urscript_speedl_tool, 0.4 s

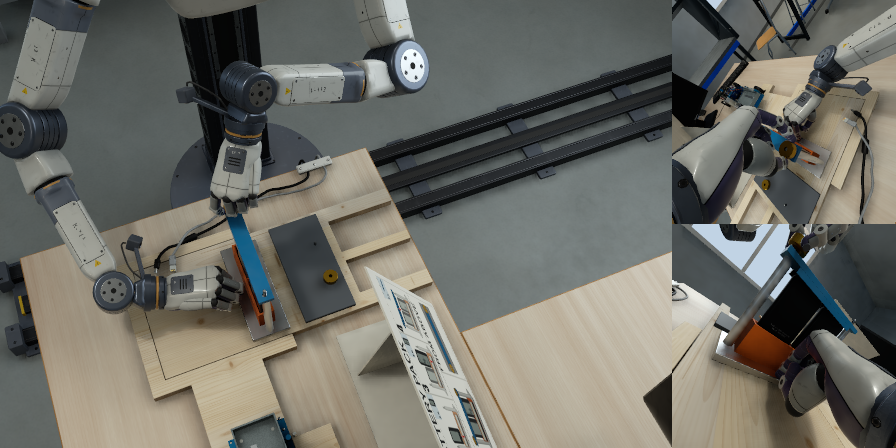R -153 1302 588, 66 75 7, 75 -66 9, 0, tips 21 44 80, 17 48 124, 6 44 74, -10 40 66, -23 39 60. L -154 1143 683, 0 100 0, 23 0 97, 2, tips 2 -36 124, 30 -61 125, 7 -44 70, -10 -42 62, -21 -41 56. Camera 1340, 2 87 49, 100 -2 0

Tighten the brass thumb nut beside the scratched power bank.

speedl(in_tool([0.000, 0.000, 0.000, 0.00, 0.00, 0.00]), a=5) # right
rq_move(255) # right
set_thumb([0.000, 0.000, 0.000]) # right
set_index([0.000, 0.000, 0.000]) # right
set_middle([0.000, 0.000, 0.000]) # right
set_ring([0.000, 0.000, 0.000]) # right
set_little([0.000, 0.000, 0.000]) # right
speedl(in_tool([0.000, 0.000, 0.000, 0.00, 0.00, 0.00]), a=5) # left
rq_move(217) # left
set_thumb([0.025, 0.021, 0.000]) # left
set_index([-0.024, -0.022, 0.000]) # left
set_middle([0.000, 0.000, 0.000]) # left
set_ring([0.000, 0.000, 0.000]) # left
set_little([0.000, 0.000, 0.000]) # left
